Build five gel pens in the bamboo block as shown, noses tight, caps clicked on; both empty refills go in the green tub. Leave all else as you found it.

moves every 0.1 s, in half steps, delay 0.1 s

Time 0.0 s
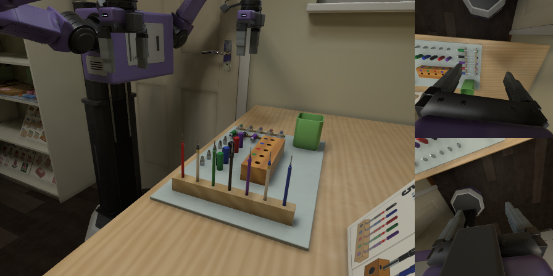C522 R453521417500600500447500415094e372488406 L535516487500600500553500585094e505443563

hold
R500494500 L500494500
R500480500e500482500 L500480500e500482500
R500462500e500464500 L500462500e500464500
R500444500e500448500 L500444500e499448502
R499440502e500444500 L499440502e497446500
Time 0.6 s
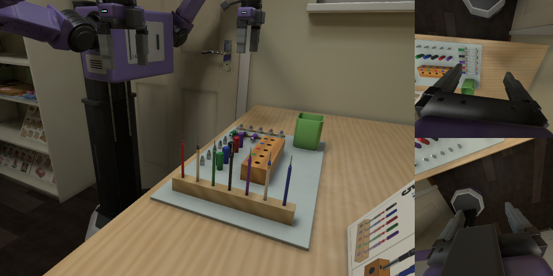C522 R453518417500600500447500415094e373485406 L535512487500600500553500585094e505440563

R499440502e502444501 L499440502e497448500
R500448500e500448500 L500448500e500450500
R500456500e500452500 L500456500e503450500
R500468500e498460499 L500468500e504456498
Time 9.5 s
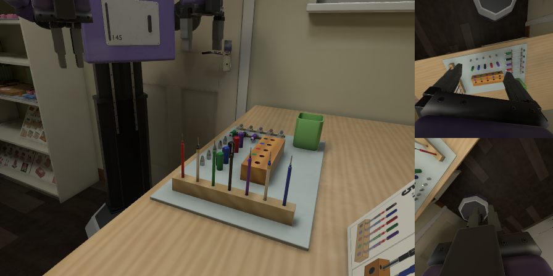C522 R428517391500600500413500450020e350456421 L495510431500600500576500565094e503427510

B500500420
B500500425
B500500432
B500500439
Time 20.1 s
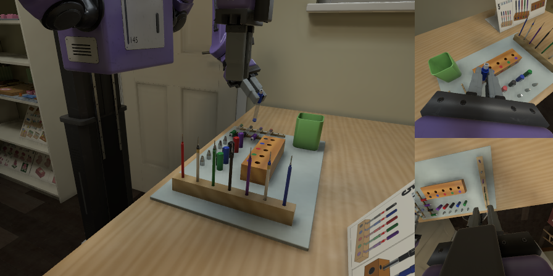C522 R514517367500600500458500409020e432456348 L539542434549556433414517452014e506430498

L497506442443452487500e557604437
L514514439454460489500e555606451
L534522436466470493500e552600468
L543522443e545580493
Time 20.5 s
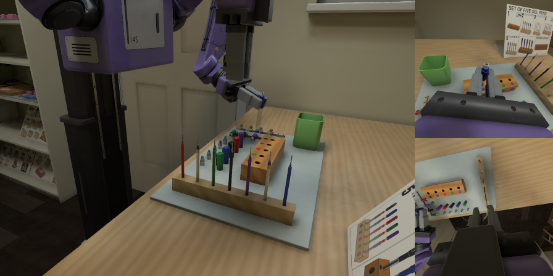C522 R514517367500600500458500409020e432456348 L540543424570530435431503427014e515446487

L540520457491494499500e534554504
L526512477
hold
hold
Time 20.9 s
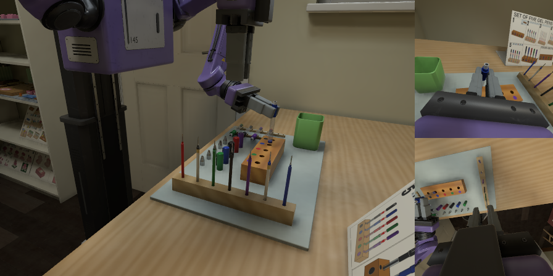C522 R514517367500600500458500409020e432456347 L546546417573526437435500424014e521457486

hold
hold
hold
L499504502
L498506503498500499500
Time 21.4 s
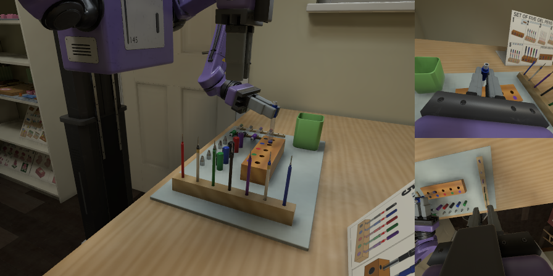C522 R514517367500600500458500409020e432456348 L546546417573526437435500424014e521457487

L496510502
L499512502
L498512499
L500514500
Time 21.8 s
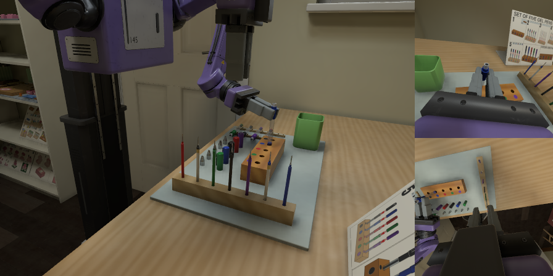C522 R514517367500600500458500409020e432456348 L546548417573525437435499424014e521459486

L497514500
L499514502
L500512500
L502514501
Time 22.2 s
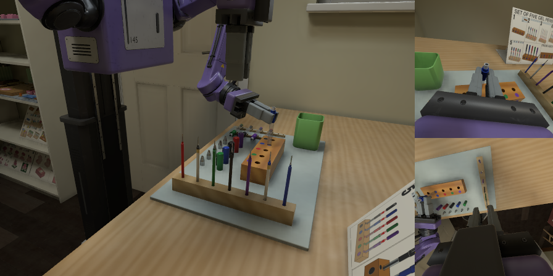C522 R514517367500600500458500409020e432456348 L546550417573525437435499424014e521461484

L500514500
L499514502
L500514500
L500514500
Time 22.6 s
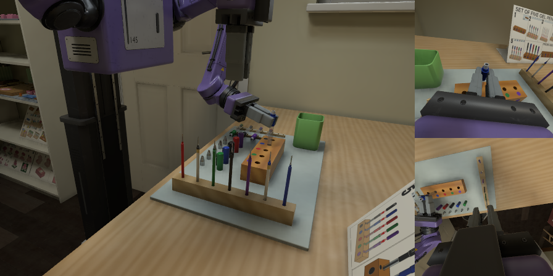C522 R514517367500600500458500409020e432456348 L546553417573525437435499424014e522463484

L500514500
L500514500e508514503
L500512500e508514503
Le507510505
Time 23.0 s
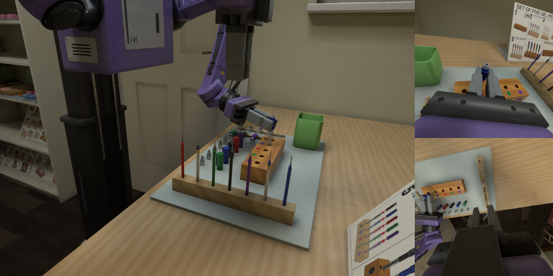C522 R514517367500600500458500409020e432456348 L546555417573525437435499424014e522465483

hold
hold
hold
L499500502500500500510
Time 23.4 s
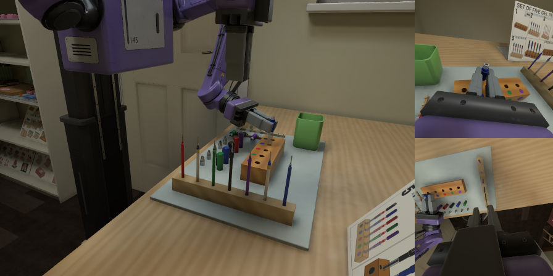C522 R514517367500600500458500409020e432456348 L546556417573525437435499424014e523467484

L499500502500500500509
hold
hold
hold
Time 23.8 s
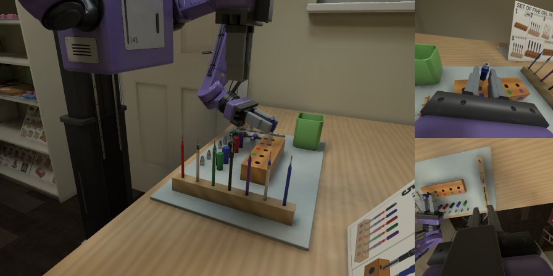C522 R514517367500600500458500409020e432456348 L546556417573525437435499424023e523466484

L489492509
L474482523
L458470541509506501500
L452460557519516504500
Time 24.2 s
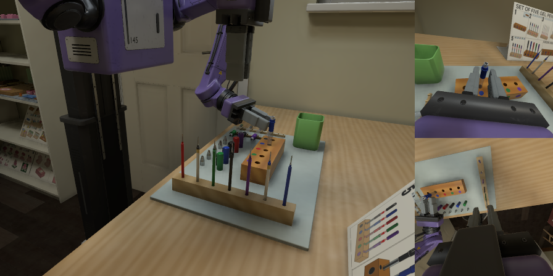C522 R514517366500600500458500409020e432456348 L543555419573526436434499424023e522465484

L461460561534530507500e502404570
L478466558546542511500e499394598
L492474553552548513500e491394609
L496480551556548515500
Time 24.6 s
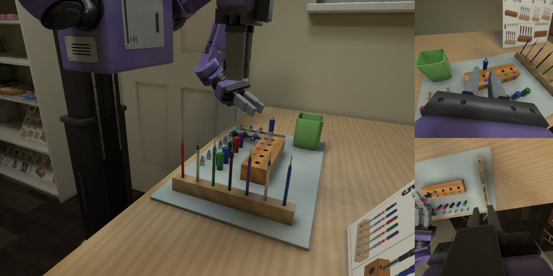C522 R514517367500600500458500409020e432456348 L537548429559542431421511439023e522450494

L498486548558548515500
L501494543561546514500
L508506537565544512500
L514516532567540509500
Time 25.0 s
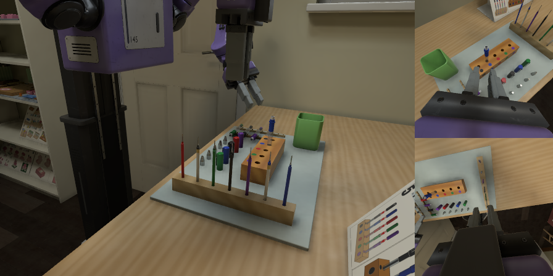C522 R514517367500600500458500409020e432456347 L537546438536570438407520470023e517434509

L523526526570538505500
L527530521568536504500
L521524515550526502500
Le481506464
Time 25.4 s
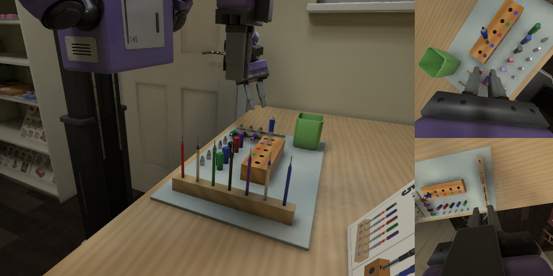C522 R514517367500600500458500409020e432456347 L540551442521591464403523501023e505429500

L504502505509504501500
L500500503503502500503e510504507
L508510506519510501500e505512486
L517522510542522500500e500526458
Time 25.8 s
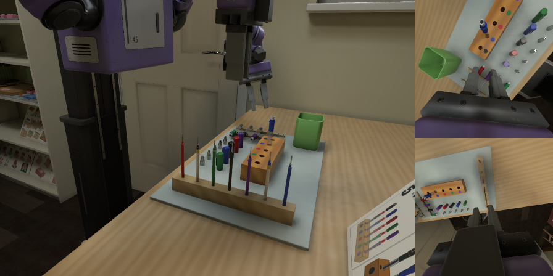C522 R514517367500600500458500409020e432456348 L541552443520594471403523507026e504429496

L528530515560530501500
L530532516568534502500e508554437
L529542518562532502500e524566446
L527552517553528501500e532576452
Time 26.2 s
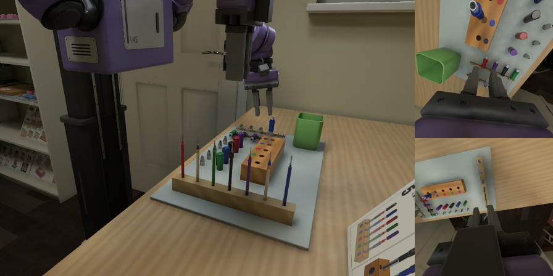C522 R514517366500600500458500409020e432456348 L546557445516599501406515531026e504435487

L520558514537518499500e526570457
L510556507
L502538501
hold
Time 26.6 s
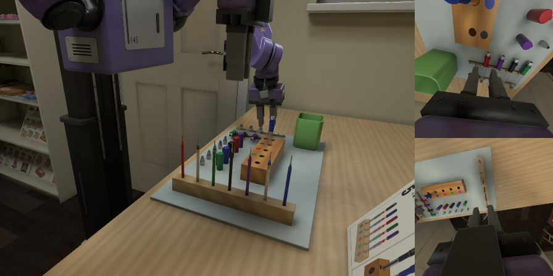C522 R514517367500600500458500409020e432456348 L549567447517596521410507543026e509447480

L498504499
hold
hold
L499512502e512508504
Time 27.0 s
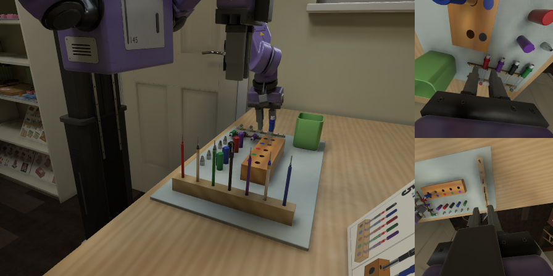C522 R514517367500600500458500409020e432456348 L549568447517596520410507543026e509449479

L499524502e519518504
L498538503e522528501
L500544503
L499542502
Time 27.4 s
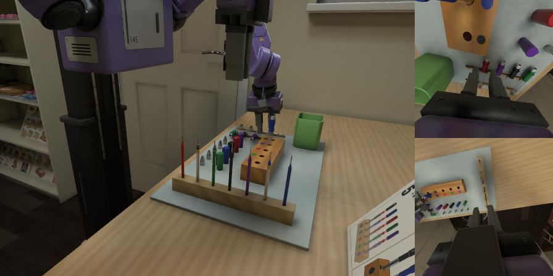C522 R514517367500600500458500409020e432456348 L549572448517596520410507543026e511452479

L500534500
L500520500
hold
L500500500500502500500
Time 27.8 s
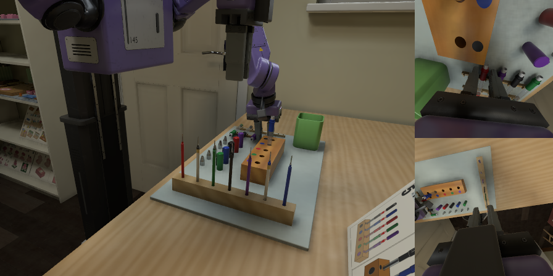C522 R514517366500600500458500409020e432456348 L549578448517596520410507543026e513456477

L500498500500502500474
hold
L500500500
hold
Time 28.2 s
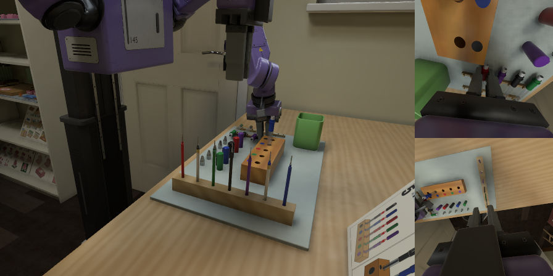C522 R514517367500600500458500409020e432456348 L549578448517596520410507544014e513456477

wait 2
L500480500
L498458499497498500500
L492436494480488500500
L484430491461478499500
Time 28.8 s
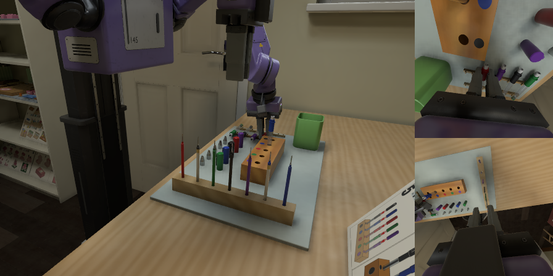C522 R514517366500600500458500409020e432456348 L549574447517597519410508543014e512454478

L478430487442470498500
L477432484435466498500
L476436483432466498500
L477436481432466498500
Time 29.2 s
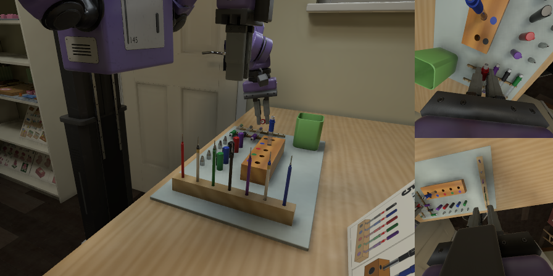C522 R514517367500600500458500409020e432456348 L545562445518598489404520522014e509440488

L477436481434466497500
L480434480434464497500e487458557
L480440476434464497500e493472541
L480448469433462494500e499488522
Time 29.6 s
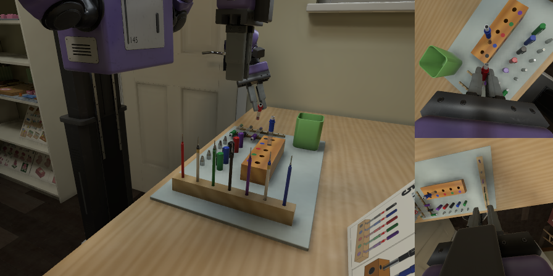C522 R514517367500600500458500409020e432456348 L541550441525586456403524491014e505429498

L481460454434460492500e505506493
L482470443437458489500e513526468
L483484431439456489500e522548445
L481494423440454487500e540572433
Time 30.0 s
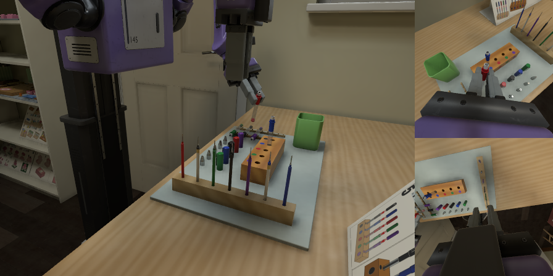C522 R514517367500600500458500409020e432456348 L538543433543562435411519459014e505429499

L480500417443452487500e551598428
L486506416445452488500e553616429
L505514417455460490500e549620444
L525522420467472491500e547612465
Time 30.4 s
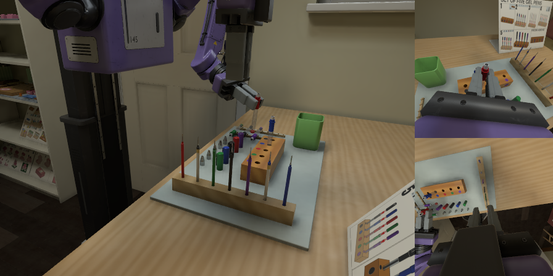C522 R514517367500600500458500409020e432456347 L535542419566535434428506431014e513443488

L539522435482484494500e538584485
L538520453e523558492
L525512476
hold
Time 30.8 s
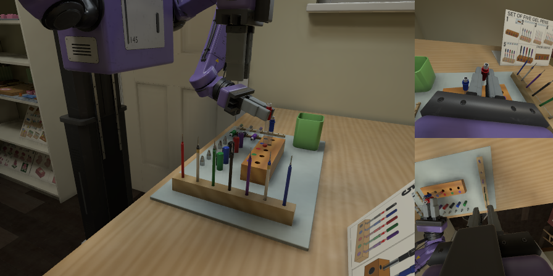C522 R514517366500600500458500409020e432456347 L542546409574526438435500424014e520460483

L500502497
hold
hold
hold
L499504502
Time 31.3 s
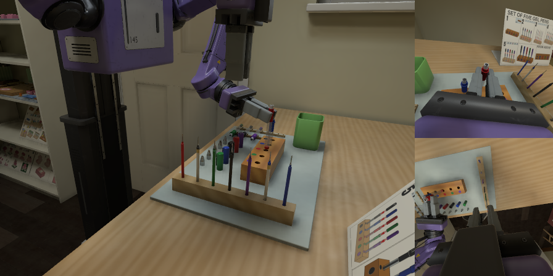C522 R514517367500600500458500409020e432456348 L542546408573526437435500424014e520461483

L498506503
L496510502
L497512500
L500514500
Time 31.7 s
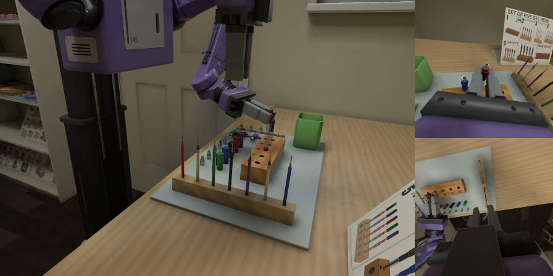C522 R514517367500600500458500409020e432456348 L542548408573526437435500424014e520461482

L500514500e507516500
L500514500e507520500
L499514502e509516504
L500514500e506516502
